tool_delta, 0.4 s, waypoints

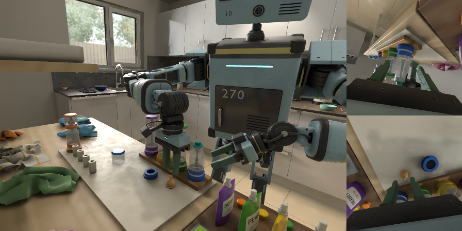R 3 305 522, 0 100 0, -67 0 74, 33. L 146 279 537, -84 51 17, -21 -1 -98, 72. Base. Camera 380, 1 25 97, 100 -3 0

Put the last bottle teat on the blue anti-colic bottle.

R498501541501501500499 L500500500 B500500500
